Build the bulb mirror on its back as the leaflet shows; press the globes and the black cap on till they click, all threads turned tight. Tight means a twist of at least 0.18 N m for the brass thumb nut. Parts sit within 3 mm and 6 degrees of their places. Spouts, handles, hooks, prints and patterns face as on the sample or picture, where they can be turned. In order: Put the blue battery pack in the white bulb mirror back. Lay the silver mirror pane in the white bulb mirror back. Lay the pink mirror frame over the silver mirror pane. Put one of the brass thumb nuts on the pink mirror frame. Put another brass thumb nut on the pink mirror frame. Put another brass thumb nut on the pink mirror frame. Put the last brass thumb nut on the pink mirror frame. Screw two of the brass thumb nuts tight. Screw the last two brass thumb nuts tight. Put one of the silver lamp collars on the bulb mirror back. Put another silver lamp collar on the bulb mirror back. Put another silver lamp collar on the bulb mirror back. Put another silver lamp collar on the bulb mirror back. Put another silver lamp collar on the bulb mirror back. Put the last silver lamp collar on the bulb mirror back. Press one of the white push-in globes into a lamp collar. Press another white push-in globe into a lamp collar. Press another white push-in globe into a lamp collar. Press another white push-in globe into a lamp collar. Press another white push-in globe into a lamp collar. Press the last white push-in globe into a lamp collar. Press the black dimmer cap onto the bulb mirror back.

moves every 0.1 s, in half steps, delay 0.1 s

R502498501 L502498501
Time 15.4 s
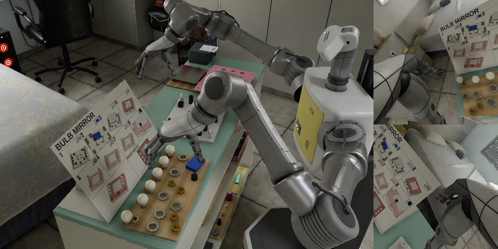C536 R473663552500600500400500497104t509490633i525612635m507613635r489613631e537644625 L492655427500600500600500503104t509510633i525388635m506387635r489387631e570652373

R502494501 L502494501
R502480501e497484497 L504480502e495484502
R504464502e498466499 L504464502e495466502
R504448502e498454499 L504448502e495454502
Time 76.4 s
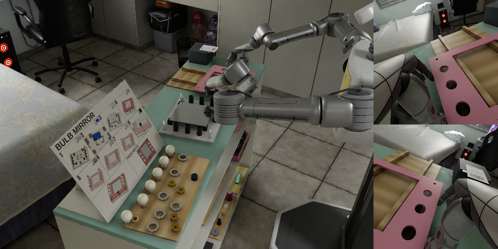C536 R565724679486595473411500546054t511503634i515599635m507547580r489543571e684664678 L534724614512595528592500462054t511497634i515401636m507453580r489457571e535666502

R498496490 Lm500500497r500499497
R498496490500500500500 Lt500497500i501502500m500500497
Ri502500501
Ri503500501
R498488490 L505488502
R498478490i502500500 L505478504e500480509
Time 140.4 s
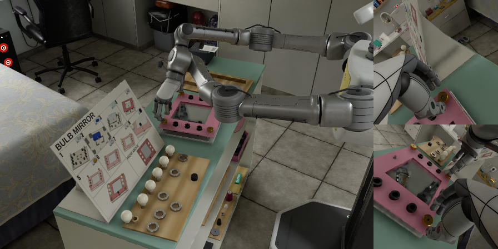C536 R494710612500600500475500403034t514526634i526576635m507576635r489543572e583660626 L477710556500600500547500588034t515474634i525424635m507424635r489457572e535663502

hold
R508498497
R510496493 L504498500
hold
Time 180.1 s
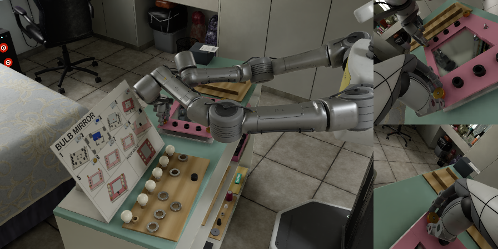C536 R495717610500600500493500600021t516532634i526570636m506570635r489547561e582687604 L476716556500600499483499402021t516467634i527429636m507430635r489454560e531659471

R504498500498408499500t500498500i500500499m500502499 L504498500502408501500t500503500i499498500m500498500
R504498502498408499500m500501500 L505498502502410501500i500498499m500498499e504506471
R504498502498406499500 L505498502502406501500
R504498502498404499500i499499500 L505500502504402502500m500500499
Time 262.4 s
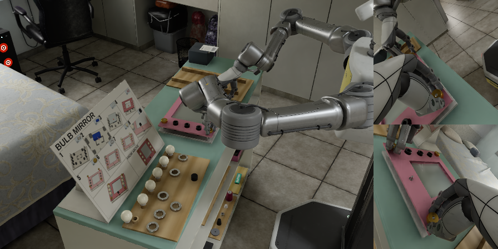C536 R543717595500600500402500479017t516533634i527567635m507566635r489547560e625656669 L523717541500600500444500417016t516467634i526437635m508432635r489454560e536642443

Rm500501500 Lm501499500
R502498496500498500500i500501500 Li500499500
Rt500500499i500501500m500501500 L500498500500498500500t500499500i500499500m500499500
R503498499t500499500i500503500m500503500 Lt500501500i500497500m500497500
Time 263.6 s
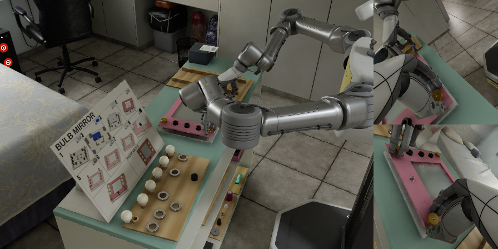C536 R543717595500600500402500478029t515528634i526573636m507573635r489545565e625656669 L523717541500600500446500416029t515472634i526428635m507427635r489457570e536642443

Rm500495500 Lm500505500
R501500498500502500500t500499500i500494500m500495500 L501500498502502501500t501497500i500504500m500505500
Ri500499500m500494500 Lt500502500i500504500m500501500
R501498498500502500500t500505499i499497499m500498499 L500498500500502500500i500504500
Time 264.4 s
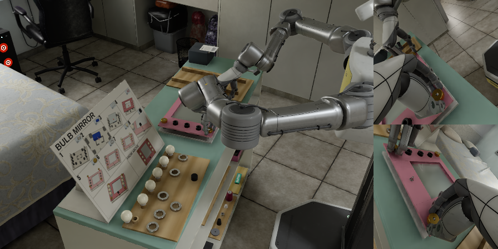C536 R542717595500600500402500480018t516532634i525566635m507566635r489544570e624657668 L522717541500600500444500417021t515470634i525434636m507432635r489457571e536643444

R500498500499520502500t502521493r500500497 L501498498500522500500t502480493i499510496m499511495r500500497
R501498498500526500500t502521493r500500497 L503500499499536502500t502479493i499511496m500512495r500500497
R503498499500532500500t502525492i498488496m499489496r500500497 L502498501499546502500t501479493r500500497
R503498499502534501500t502527490i498486495m499487494r500501497e476508485 L500498500500548500500t502477493m500513495r500500497e485516553
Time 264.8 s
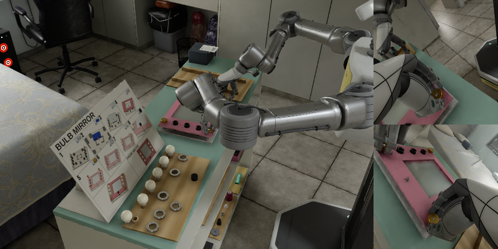C536 R542717595500600500400500491018t516532634i526566635m507566635r489544567e623659667 L522717541500600500434500425017t516467633i526435635m506433635r489457568e535645447

R502498501502534501500t503530488m499486493r500501497 L500498500498550499500t502474491i497512496m500514494r500499497
R501498498500534500500t503530488m499485493r500501497 L502498501498550499500t502471489i497514495m500516493r500499497
R501498498500534500500t503530489i497486495 L502498501499550502500t502472489r500499497
R501498498500536500500t503530489r500501498 L502498501499550502500t502472489i498515494e491504555
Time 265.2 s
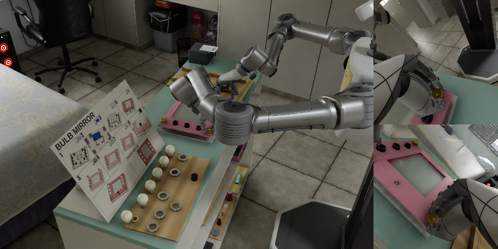C536 R543717595500600500402500517017t516533634i527565635m507567635r489545562e619661665 L522717541500600500410500456017t516467634i525434635m507433635r489456563e532648456

R502498501502530501500t503530488i497488495 L503498499500542500500t502472489r500499498
Rt503530488r499502499 L503498499498524499500t502472489
Rt503530488 Lt502471489m499514494r500498499
Rt503530488 Lt502471489
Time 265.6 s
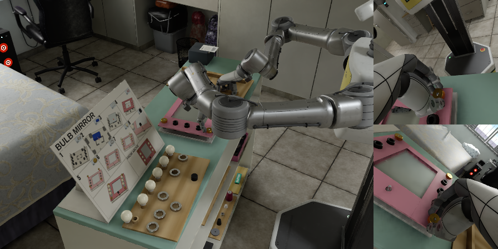C536 R542717594499600500406499535016t516533634i527563635m507567635r489546561e615663662 L522717541500600501402501481017t516467634i526434635m507434635r489455561e531649463

Rt503530488i497489496 Lt502471489
R503498499500500500500t503529488 L503498499500500500500t502471489
Rt503529488 Lt502471489
Rt503529489 Lt502471489
Rt502529489 Lt502471489
R502498501t501519494i498493498m499489496 Lt501481494i498510497m500509496
R501498503500502500500t500505499i499498499m500497499 L503498497t500495499i499502499m500502499
R503498503501504498500t500499500i500501500m500501500 L503498497499502502500t500501500i500499500m500499500
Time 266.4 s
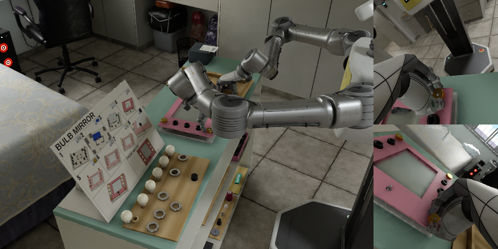C536 R542717594499600500406499535017t516533634i527564635m507568635r488547560e615663662 L522717541500600500402501482017t516468634i527434635m507435635r489453560e531649464

hold
R502498501500504500500i500501500m500501500 Li500499500m500499500
Rt500500499m500501500 L501500498500502500500t500500499i500499500
R502494501t500497500i500503500m500504500 L501496498t500503500i500496500m500497500
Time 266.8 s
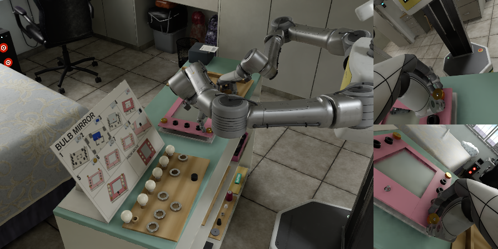C536 R542717595500600500407500537021t515530634i527566635m507569636r488547560e614663661 L522717541500600500401500483021t515470634i527432635m506433635r489453560e531649464

R502482501500498500500t499494500i500510500m500507500r500498504 L503482499500500500500t499507500i500493500m500491500r500502504
R503468499t498489500i500515500m500509500r501497507 L503468499500498500500t498510500i500490500m500486499r500501506
R503456497500498500500t499491500i499512500m500508500r501497507 L503456499i499490500r500501506
R503456499t499495500r500499506 L503456499500498500500t499504500m500494500r500501506
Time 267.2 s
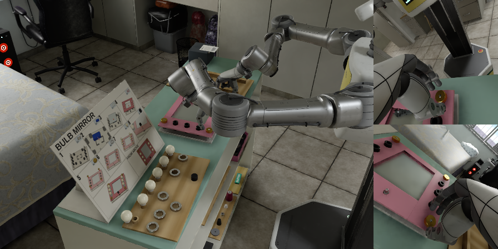C536 R543713595500600500407500536039t514523634i527578635m507577636r489544565e614661662 L522713541500600500401500483038t514477634i527424635m506422635r489455565e531647463

R501472498r500500504 L503472499r500502505
Ri499500500m499501500r500500503
hold
Rr500500501 Lr500500501
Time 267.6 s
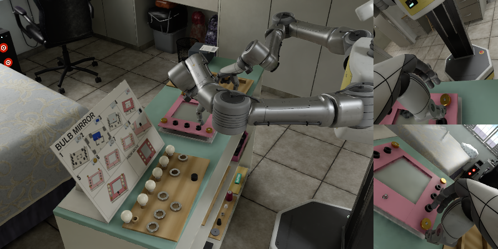C536 R542709595500600500407500536045t514520634i526581635m507581636r489544570e614658662 L522709541500600500402500482045t514480634i526419635m507418635r489457571e531645463

Li500499500
Lt499505501i499493502m500508497
Lt497514502i496483502m499523483
Lt496524500i494475500m499533461
Lt496525498i493477497m500526453
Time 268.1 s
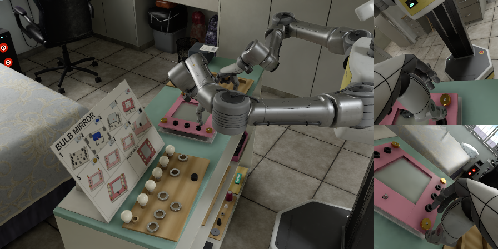C536 R542709595500600500407500536045t514520634i525581635m506581636r489544571e614658662 L522709541500600500402500482049t513485635i524411637m506428630r489457571e531645463

Li494485497m501512468
Lm501502483
Lm501499493
hold
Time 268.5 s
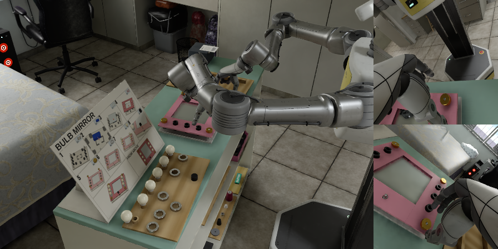C536 R542709595500600500407500536045t514520634i525581635m506581636r489544571e614658662 L522709541500600500402500482073t509510633i517388634m506454585r489457571e531645463

Lm500500498
hold
Rt500501500i500499500m500498499 L501498498t500497501i500505502
R501492503500494500500t501504500i500496500m500495499 L497494488500494500500t501494500i500508501
R501484507501488503500t500505500i500498500m500497500 L493492473500486500500t501491501i500511501
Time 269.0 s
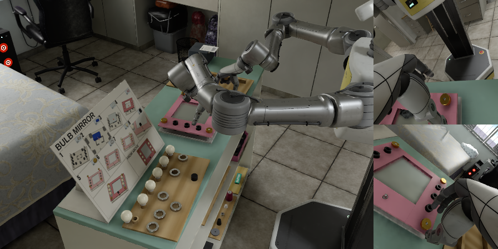C536 R542709595500600500407500536044t514520634i525581635m506580635r489544571e614658662 L522709541500600500402500482071t509509633i516390635m507453580r489457571e531645463

R498476519503480503500t500501500i500500501m500500501 L487492455500476500500t502490500i500509500
R495476531502472505500t500502500i500498500m500499500 L481492439500468500500t502490500
R492480538500466504500t500508499i500495499m500496499 L477494428502462501500t502490500i500505499
R491484544500466504500t500499500i500498500m500499500 L476496426500460500500t502490500i500507500
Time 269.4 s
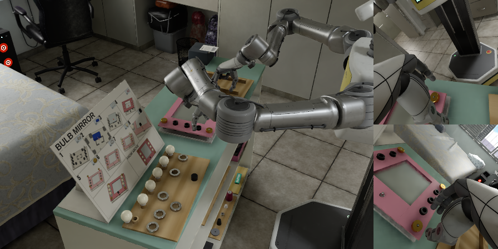C536 R541705599498600501402497520038t514523634i525578636m506578635r489544571e620655666 L518707531500600500407500464052t511496634i516402636m507453580r489457571e533644452

R489486548500464504500t500499500 L476498426500460500500t502491500i500510500
R489488548500464504500t500497500m500501500 L476500426500460500500t501497500i500504500
R489490550499464506500 L475498425500460500500t501497500i500503500e536488431
R489490548498466505500 L475498423500460500500i500502500e534486439
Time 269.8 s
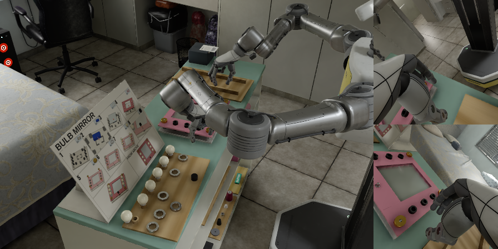C536 R538702609495600501400495494036t514524634i526577636m506577635r489544571e631651672 L513707515500600500421500438040t512487634i516410636m507453580r489457571e539642435

R490492551498466505500 L476500426500460500500t501489499i501511499m500500498r500500498e535490441
R489490550498464505500 L476500426500460500500t500501500i500501500m500500501r500500501e536490444
R490496551498464505500 L477504424500460500500t500497500i500505500m500499500r500500501e536490448
R489496550498464505500 L475502425500460500500t499504500i499496500m500500501r500500501
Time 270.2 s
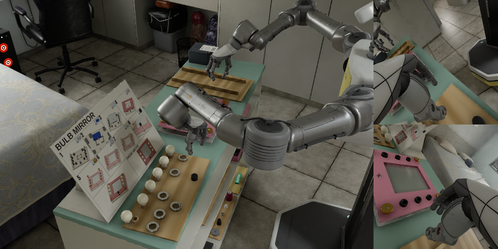C536 R536701619491600497406491468036t514525634i526577636m506576635r489544571e640648675 L507708500500600500443500418032t513483634i517416636m507453580r489457571e548639421

R488494552500466504500 L475502425500460500500
R488494552500466504500 L476504426500460500500
R490496551498464504500 L476506426499460502500
R489496550497464503500 L476506426499460502500
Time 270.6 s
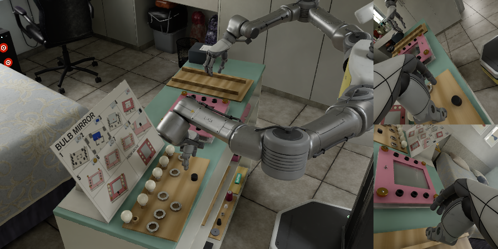C536 R533700629489599494415488449036t514525634i526577636m506576635r489544571e642644675 L502708486500600501466501406036t513485634i516414635m507453580r489457571e556637410

R489498548497466503500 L476506426500460500500
R490498542498468504500 L476508428500460500500
R493498534498472504500 L476512428499460502500e528492477
R496498524497480501500 L477514428499462502500e526490481
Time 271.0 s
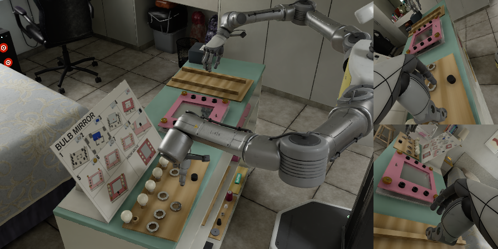C536 R530700639489599488432484428036t514525634i526577636m506576635r489544571e638648674 L496711469500600501498501400036t513485634i516413635m507453580r489457571e564636403

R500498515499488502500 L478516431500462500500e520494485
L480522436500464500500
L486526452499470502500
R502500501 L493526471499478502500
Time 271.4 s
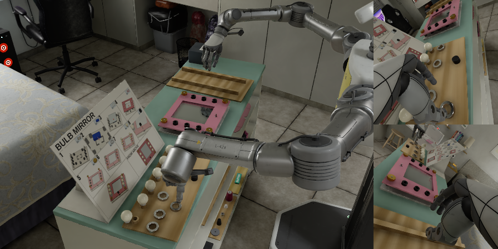C536 R530700642489598487438482423036t514525634i526577636m506576635r489544571e636650674 L491715455500600501525501403036t513485634i516413635m507453580r489457571e570634399

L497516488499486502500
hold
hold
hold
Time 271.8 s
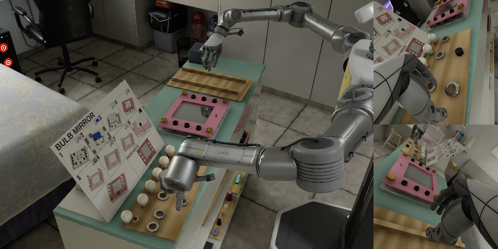C536 R529700642489598487438483423036t514525634i526577636m506576635r489544571e636650673 L490718452500600500533500406036t513485634i516413635m507453580r489457571e571635398

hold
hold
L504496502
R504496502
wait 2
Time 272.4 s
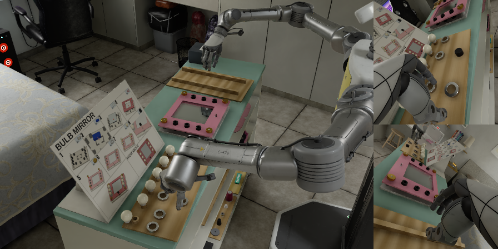C536 R529700642489598487438483423036t514525634i526577636m506576635r489544571e636650673 L491718452499600500533500405036t513485634i516413635m507453580r489457571e571634398

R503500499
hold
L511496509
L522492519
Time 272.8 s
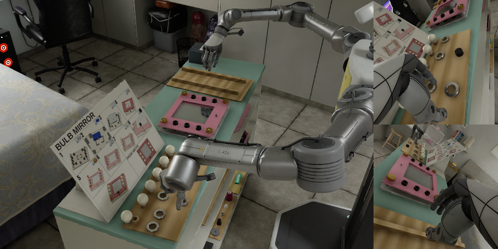C536 R530700642489598487438483423036t514525634i526577636m506576635r489544571e636650674 L491718452499600500533500405036t513485634i516413635m507453580r489457571e571634398

L528494526
L528500526
L519504517
L508502506
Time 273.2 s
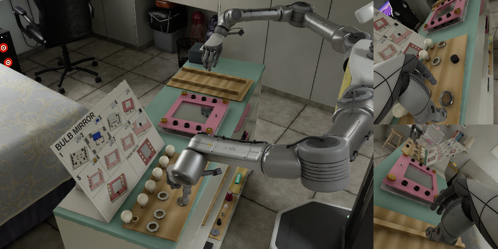C536 R530700642489598487438483423036t514525634i526577636m506576635r489544571e636650674 L496718457499600500533500405036t513485634i516413635m507453580r489457571e573633397

L504498502
hold
L502498501t500498500i500501500
L503506499t501495500i500505500
L503518499503500499500
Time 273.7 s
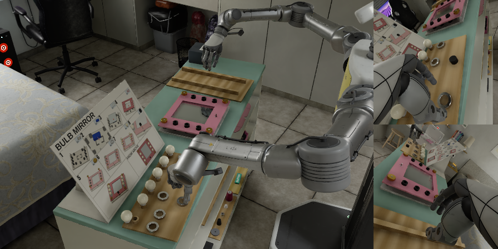C536 R530700642489598487438483423036t514525634i526577636m506576635r489544571e636650674 L496718458499600500533500405036t513485634i516413635m507453580r489457571e574633396

L503526499i500505500
L503528499t500498500i500505500
L504524500i500505500
L502516501t500498500i500505500
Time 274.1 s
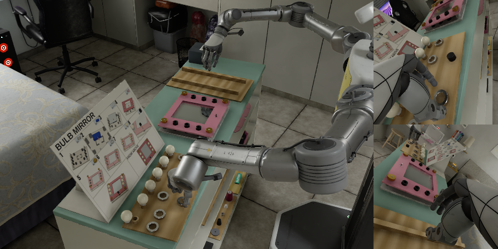C536 R530700642489598487438483423036t514525634i526577636m506576635r489544571e636650674 L496723457500600501533501405028t514480634i516419635m507453580r489457571e572635397

L502506501t500497500i500505500
Lt501497500i500505500
L503500499t501496500i500505500
Li500505500
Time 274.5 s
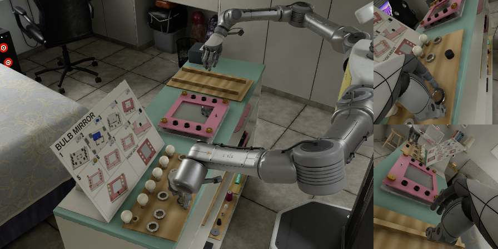C536 R530700642489598487438483423036t514525634i526577636m506576635r489544571e636650674 L496725457500600501533501405023t514478634i516424636m507453580r489457571e572636397

Lt501496501i500506500
Lt500501500i500502499
Lt500496499i501506498m500500499r500500498
Lt500496499m500500497r500500497
L502498501t500495499i500506499r500500497
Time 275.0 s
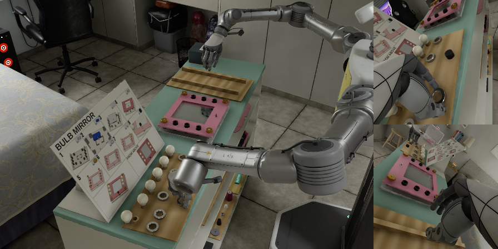C536 R530700642489598487438483423036t514525634i526577636m506576635r489544571e636650674 L496725457500600501533501405020t514476634i516427635m507453580r489456571e572636397

L503484508t500495500m500500496r500500497
L503466517
L505454546m500500497r500499497
L510456581e482490516
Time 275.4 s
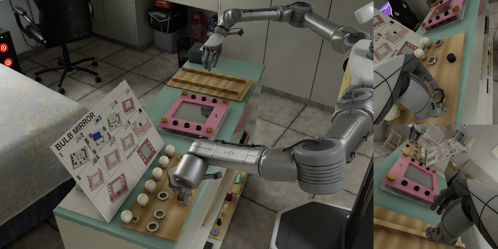C536 R529700642489598487438483423036t514525634i526577636m506576635r489544571e636650674 L496721460500600501533501406020t514477634i516428635m507453575r489456567e572635397

L511466606e465492528
L510474614e459500532
L511480617e452506538
L513482618
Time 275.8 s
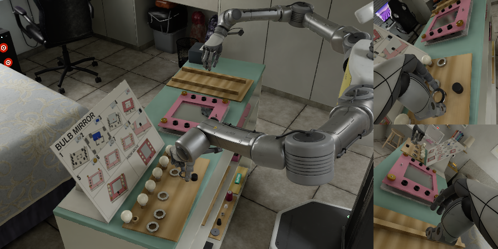C536 R530700642489598487438483423036t514525634i526577636m506576635r489544571e636650674 L498715481500600501533501405020t514477634i516428635m507453574r489455565e567633401

L513484618
L513488618
L513490618
L513490618e443510569
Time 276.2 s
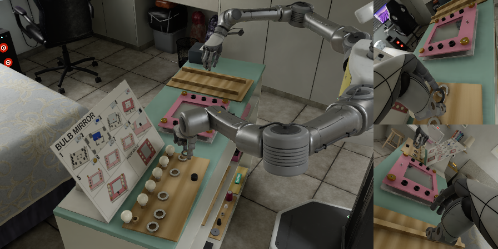C536 R530700642489598487438483423036t514525634i526577636m506576635r489544571e636650674 L500712506500600501533501405020t514477634i516428635m507453574r489455565e556635411

L512492615
L512490615
L512492615
L511494617
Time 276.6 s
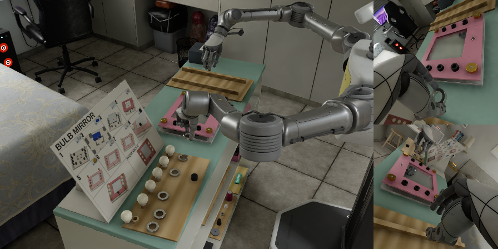C536 R530700642489598487438483423036t514525634i526577636m506576635r489544571e636650674 L502711530500600501533501405020t514477634i516428635m507453574r489455565e545638425

L511496617499500502500e455514596
L512494615e459508605
L512494615t500494499m500499499
L512496615
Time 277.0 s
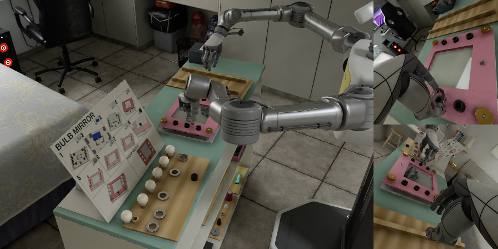C536 R530700642489598487438483423036t514525634i526577636m506576635r489544571e636650674 L504710555500600500532500405020t514477634i516428635m507453574r489455565e536640445

L512498615
L510498614t500494499
L510498614t500495499e491512612
L510500614t500495499e498508616
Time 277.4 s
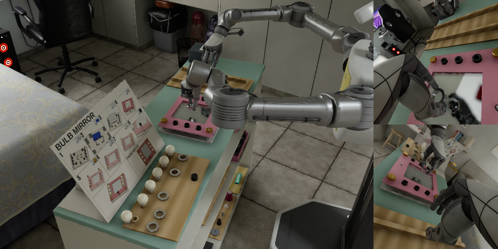C536 R530700642489598487438483423036t514525634i526577636m506576635r489544571e636650674 L506710580500600500532500405021t514477634i516428635m507452573r489455565e531644467

L512502611t500495499
L510504605t500494499
L506510579502500501500t500494499
L504514550t500494499
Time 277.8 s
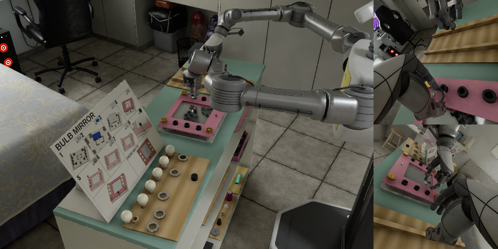C536 R530700642489598487438483423036t514525634i526577636m506576635r489544571e636650674 L508711600500600499532499405021t514477634i516428635m507452573r489455565e532646490

L501512522t500495499
Lt500495499
Lt500495499
Lt500494499
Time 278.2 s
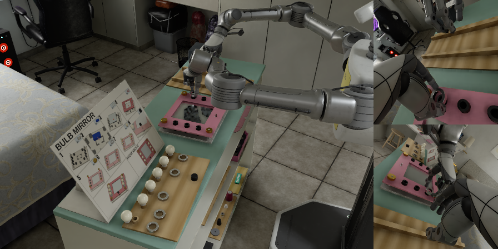C536 R530700642489598487438483423036t514525634i526577636m506576635r489544571e636650674 L508714608500600500532500405021t514477634i516428635m507452573r489455565e533648497

Lt500494499
Lt500494499
Lt500495499
L501498494t499495499
Lt499495499
Lt499494499
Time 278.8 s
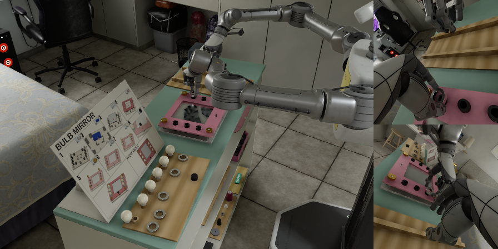C536 R530700642489598487438483423036t514525634i526577636m506576635r489544571e636650674 L508714608500600500532500405021t514477634i516428635m507452573r489455565e533648497

Lt499494499
Lt499494499
L503500497t499494499
L503506497t499494499
L503512497t499494499
L503516497t499494499
